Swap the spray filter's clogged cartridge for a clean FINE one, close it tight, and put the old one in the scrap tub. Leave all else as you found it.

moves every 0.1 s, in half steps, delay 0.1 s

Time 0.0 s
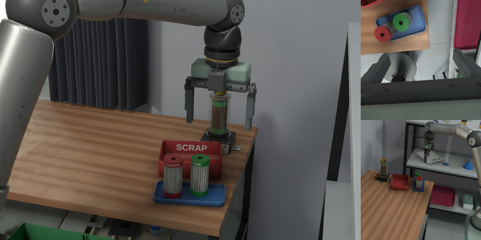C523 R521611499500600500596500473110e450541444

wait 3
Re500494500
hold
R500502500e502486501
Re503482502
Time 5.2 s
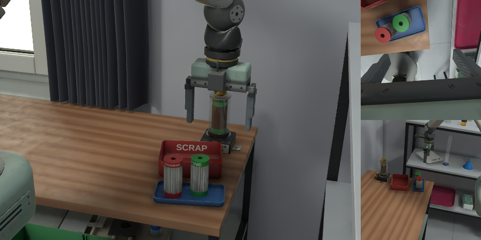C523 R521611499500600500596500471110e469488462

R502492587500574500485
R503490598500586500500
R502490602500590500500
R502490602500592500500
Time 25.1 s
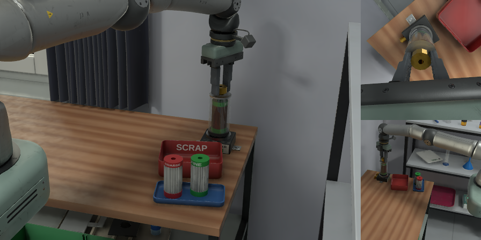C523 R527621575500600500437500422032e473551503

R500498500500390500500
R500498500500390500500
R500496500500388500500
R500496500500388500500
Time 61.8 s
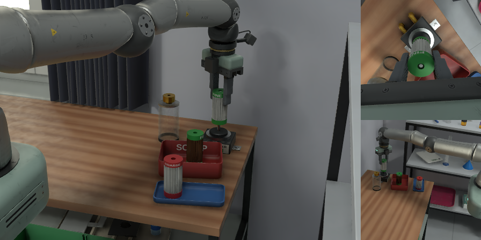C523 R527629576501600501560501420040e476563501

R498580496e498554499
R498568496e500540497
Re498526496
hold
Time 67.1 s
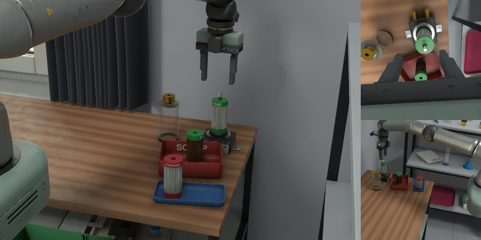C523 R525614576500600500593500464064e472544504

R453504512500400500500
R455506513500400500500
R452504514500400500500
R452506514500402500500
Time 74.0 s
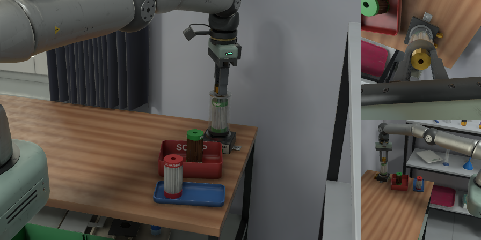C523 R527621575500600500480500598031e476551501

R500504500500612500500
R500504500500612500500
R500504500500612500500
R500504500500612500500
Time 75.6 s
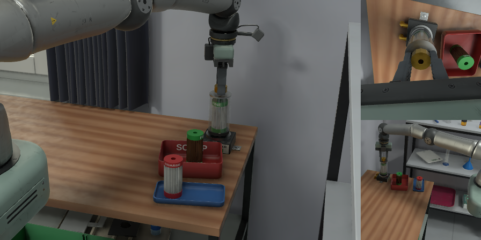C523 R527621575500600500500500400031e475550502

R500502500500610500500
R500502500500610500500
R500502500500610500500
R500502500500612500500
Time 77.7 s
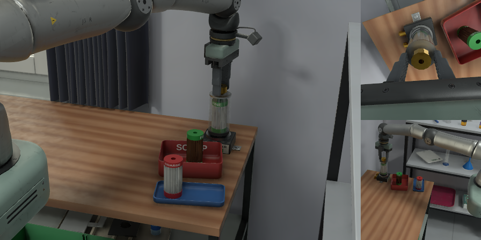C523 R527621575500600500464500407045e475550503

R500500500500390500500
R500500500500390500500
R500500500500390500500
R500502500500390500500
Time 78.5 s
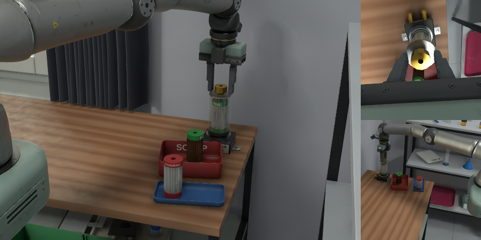C523 R527621575500600500593500464045e476551502

R498500499500390500500
R500500500500390500500
R500502500500390500500
R502500501500390500500
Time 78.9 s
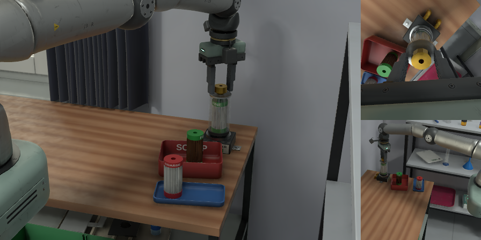C523 R527621575500600500584500554045e476550502

R502498501500390500500
R501502498500390500500
R500500500500390500500
R500500500501390498500
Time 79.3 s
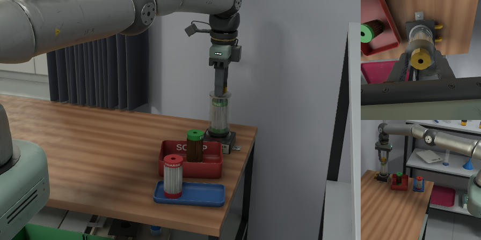C523 R527621575499600500516500599045e477552501

R499502502500398500500
R500496500500436500500
R499502502500478500500
hold
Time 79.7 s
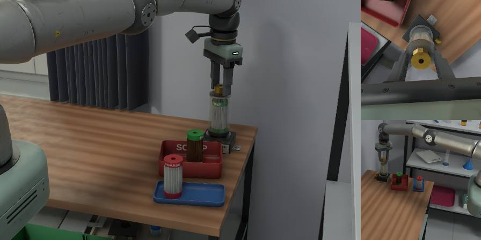C523 R527621575500600500449500586045e477552501

hold
R500502500500500500460
R498500499500500500460
R500500500500500500467
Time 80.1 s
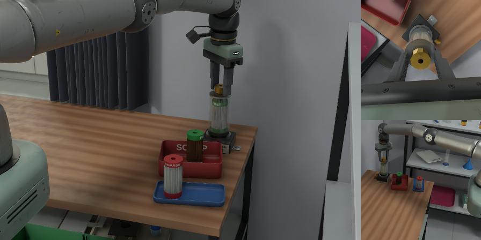C523 R527621575500600500448500585033e477551501

R500500500
R500500500500508500500
R500500500500546500500
R500500500500588500500
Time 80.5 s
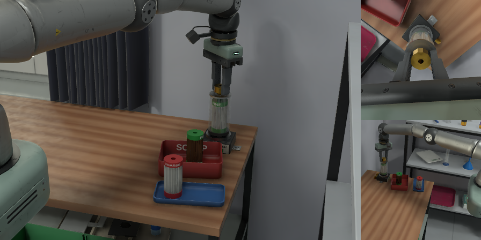C523 R527621575500600500450500587031e477551501

R500500500500606500500
R500500500500610500500
R500500500500610500500
R500500500500610500500
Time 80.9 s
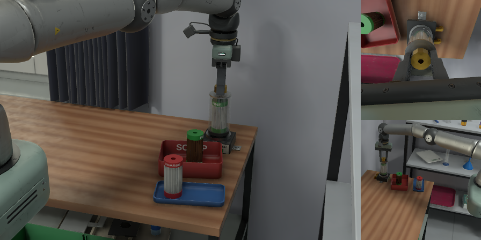C523 R527621575500600500521500598031e476551501

R500500500500610500500
R500500500500610500500
R500500500500610500500
R500500500500610500500
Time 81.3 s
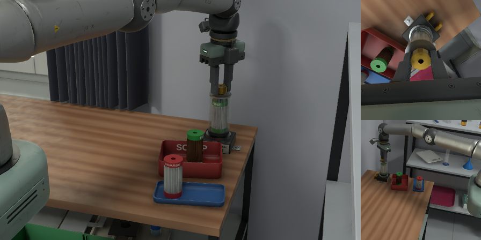C523 R527621575500600500587500550031e476551502

R500500500500612500500
R500500500500610500500
R500500500500610500500
R500500500500610500500
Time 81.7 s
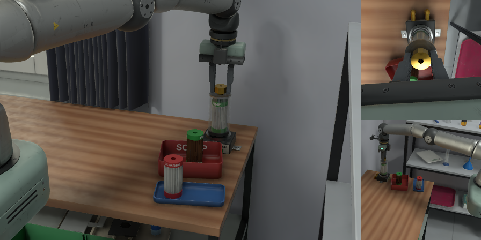C523 R527621575500600500598500478031e476551502

R500500500500610500500
R500500500500610500500
R500500500500610500500
R500500500500610500500
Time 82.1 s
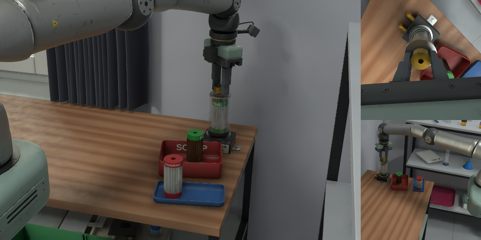C523 R527621575500600500540500409031e475550502

R500500500500612500500
R500500500500610500500
R500500500500610500500
R500500500500610500500
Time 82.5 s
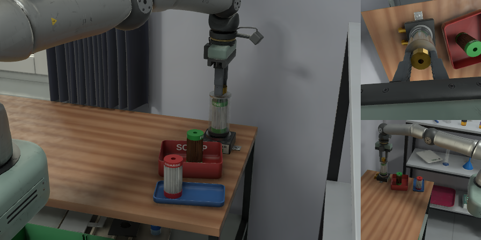C523 R527621575500600500469500405031e475550502

R500500500500610500500
R500500500500610500500
R500500500500612500500
R500500500500604500500
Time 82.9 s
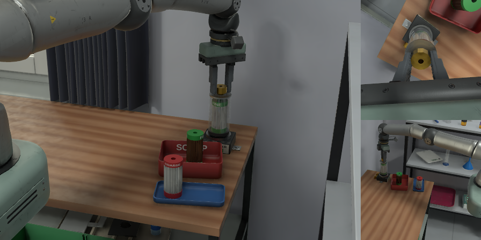C523 R527621575500600500405500469031e474550503

R500500500500564500500
R500500500500522500500
hold
hold
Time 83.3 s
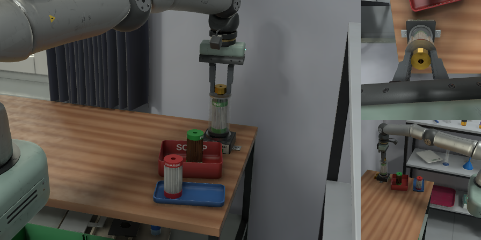C523 R527621575500600500402500518031e474551503

R500500500500500500513
hold
hold
hold
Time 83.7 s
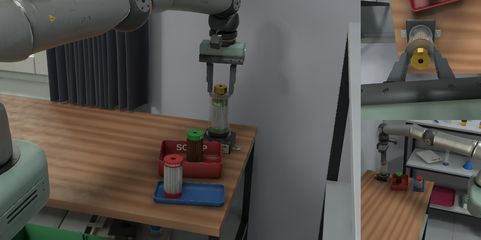C523 R527621575500600500402500518044e474551503

R501500498500476500500
R501500498500430500500
R500500500500400500500
R500500500500390500500
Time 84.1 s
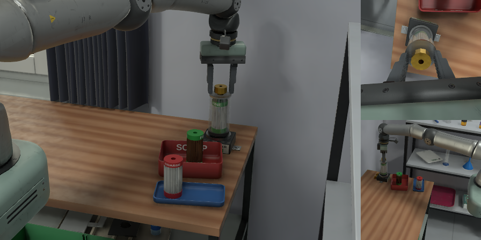C523 R527621575500600500401500484044e474551503

R500500500500390500500
R500500500500390500500
R499500502500390500500
R500500500500390500500
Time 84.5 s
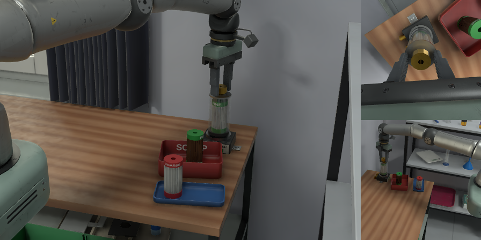C523 R527621575500600500446500416044e475551502

R500500500500390500500
R500500500500390500500
R500500500500390500500
R500500500500390500500
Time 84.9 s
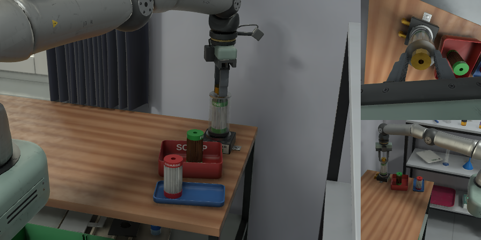C523 R527621575500600500516500401044e475551502

R500500500500390500500
R498500499500390500500
R498500499500390500500
R500500500500390500500
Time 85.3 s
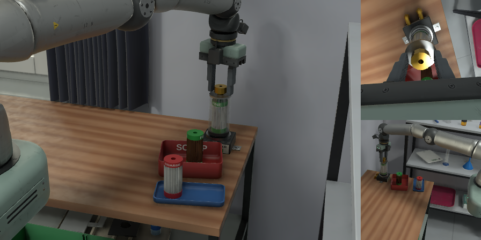C523 R527621575500600500589500454044e476550502

R502500501500390500500
R500500500500390500500
R500500500500390500500
R500500500500390500500
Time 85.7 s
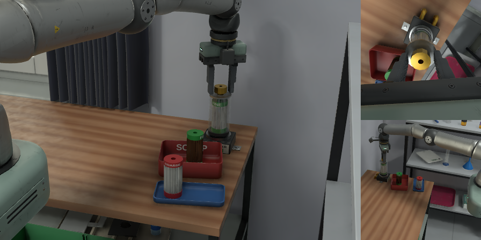C523 R527621575499600500593501536044e476552502

R501502498501390498500
R500498500501390498500
R500498500500390500500
R500502500500390500500
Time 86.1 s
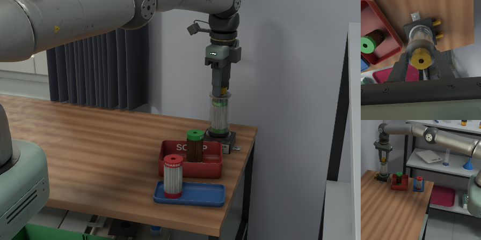C523 R527621575500600500536500593044e477550501

R500500500500390500500
R500498500500390500500
R499502502500414500500
R500500500500460500500
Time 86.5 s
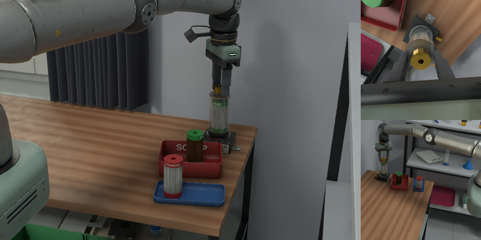C523 R527621575500600500457500590044e477551501

R500500500500490500500
hold
hold
R500498500500500500460
R500500500500500500460
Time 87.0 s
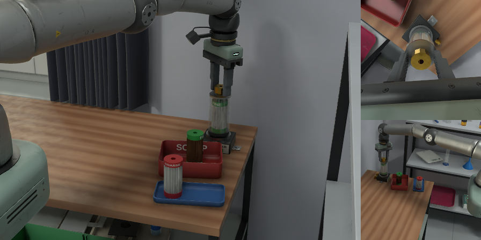C523 R527621575500600500448500585044e477551501

R500500500500500500460
hold
hold
hold
R500500500500500500469
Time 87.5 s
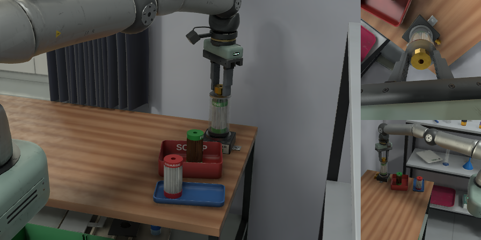C523 R527621575500600500448500585032e477551501

hold
R500500500500526500500
R500500500500570500500
R500500500500600500500
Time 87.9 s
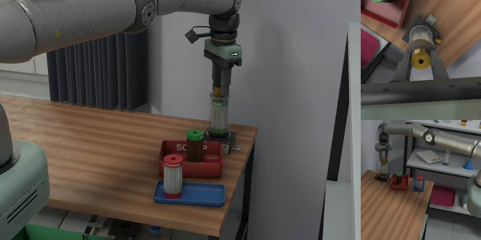C523 R527621575500600500461500592032e477552501

R500500500500608500500
R500500500500610500500
R500500500500612500500
R500500500500612500500
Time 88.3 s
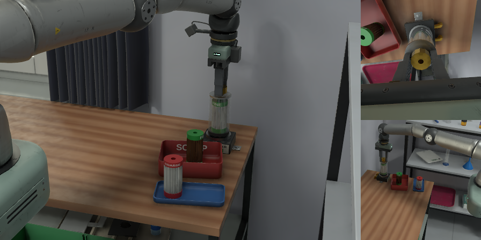C523 R527621575500600500541500591032e477551501

R500500500500610500500
R500500500500610500500
R500500500500610500500
R500500500500610500500
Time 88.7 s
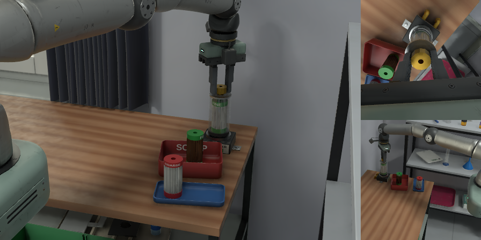C523 R527621575500600500595500530032e476550501

R500500500500610500500
R500500500500610500500
R500500500500610500500
R500500500500612500500
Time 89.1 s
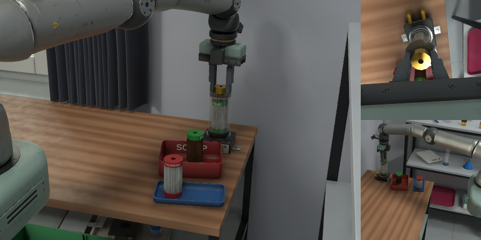C523 R527621575500600500587500450032e476550502

R500500500500610500500
R500500500500610500500
R500500500500612500500
R500500500500610500500
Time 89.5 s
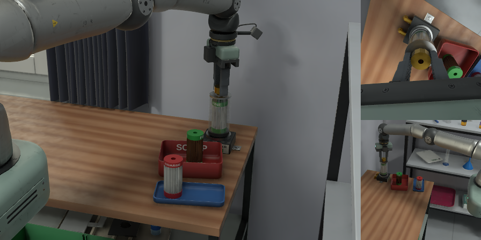C523 R527621575500600500520500402032e475550502

R500500500500610500500
R500500500500610500500
R500500500500610500500
R500500500500610500500
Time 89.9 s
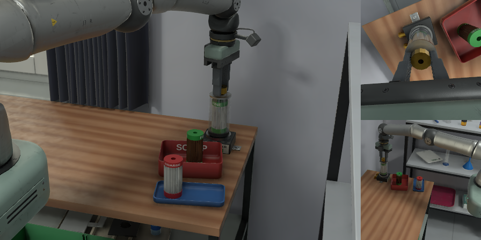C523 R527621575500600500441500419032e475551502

R500500500500610500500
R500500500500610500500
R500500500500610500500
R500500500500586500500
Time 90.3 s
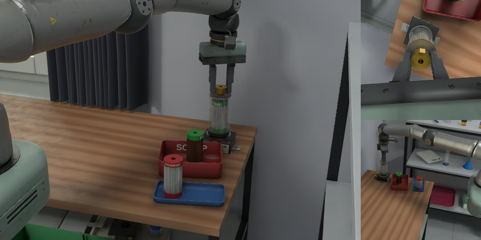C523 R527621575500600500402500479032e475552503

R500500500500542500500
hold
hold
R500500500500500500513
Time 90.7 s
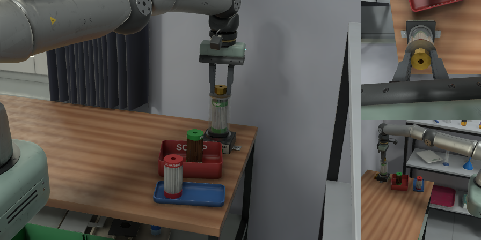C523 R527621575500600500402500518032e475552503

hold
hold
hold
R500500500500492500500
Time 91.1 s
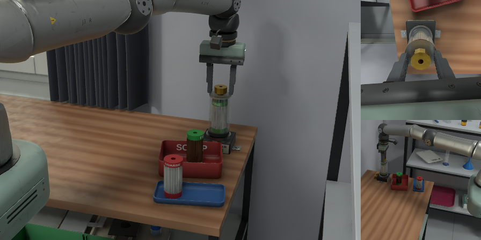C523 R527621575500600500402500518045e475552503

R500500500500454500500
R500500500500412500500
R500500500500394500500
R500500500500390500500
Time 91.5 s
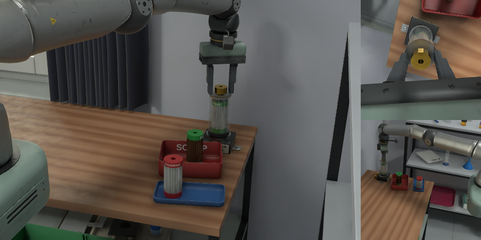C523 R527621575500600500404500474045e475552503

R500500500500390500500
R500500500500390500500
R500500500500390500500
R501500498500390500500
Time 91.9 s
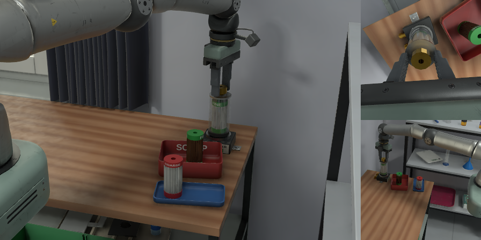C523 R527621575500600500446500416045e475551502

R500500500500390500500
R500500500500390500500
R500500500500390500500
R500500500499390502500
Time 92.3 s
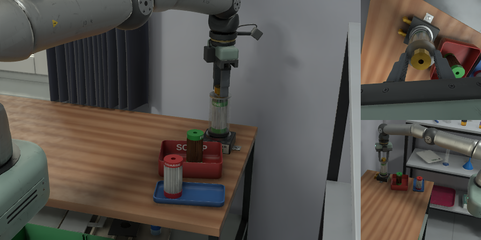C523 R527622575500600500536500407045e475550502

R500500500500390500500
R498502499500390500500
R498496499500390500500
R500502500500390500500
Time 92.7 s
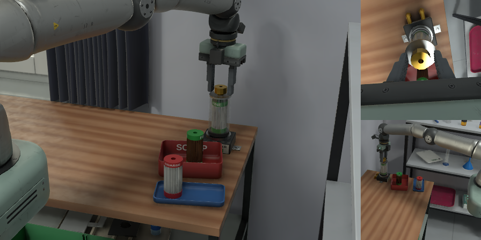C523 R527621575500600500593500464045e476550502

R500500500500390500500
R500500500500390500500
R500500500500390500500
R501502498500390500500
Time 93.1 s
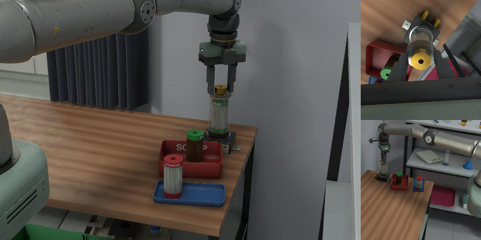C523 R527621575500600500593500536045e476552501

R500498500501390498500
R500502500500390500500
R500498500500390500500
R500502500500390500500
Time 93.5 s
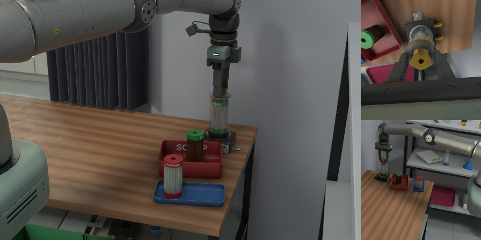C523 R527621575500600500526500597045e477551501

R500498500500390500500
R500500500500398500500
R502500501500436500500
R500500500500478500500
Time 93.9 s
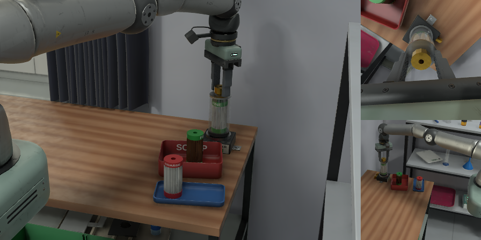C523 R527621575500600500452500588045e477552501

R499502502
hold
hold
R500500500500500500460
